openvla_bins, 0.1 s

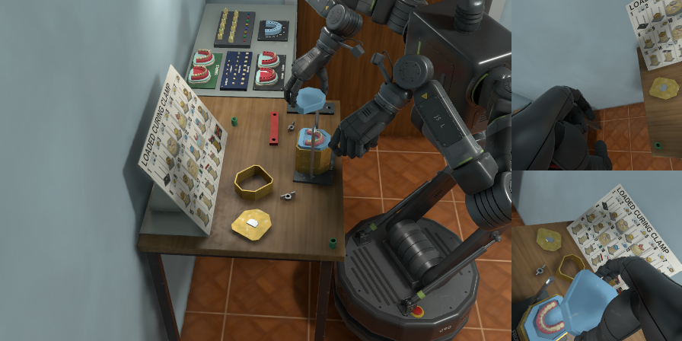R 142 -200 1576, 2 72 70, -91 30 -28, 84, tips 15 -3 124, 24 95 125, 6 95 125, -10 42 56, -22 42 51. L 213 -37 1263, 2 72 70, 93 -27 25, 19, tips 17 -23 107, 17 -71 108, 6 -43 74, -10 -40 66, -22 -39 59. Base. Camera 1219, -3 -71 -70

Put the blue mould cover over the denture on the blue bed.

132 131 128 129 147 146 184 128 128 128 128 128 128 128 128 128 128 128 128 128 128 128 128 128 128 128 128 128 49 128 128 128 128 128 128 128 128 128 128 128 128 128 128 128 128 128 128
